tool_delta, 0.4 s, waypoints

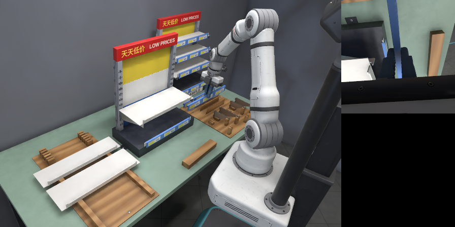R 255 717 1236, -10 99 -9, 71 1 -70, 9. Base. Camera 937, 5 57 82, 100 -8 0

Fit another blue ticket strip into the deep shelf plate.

R348462492501500500491
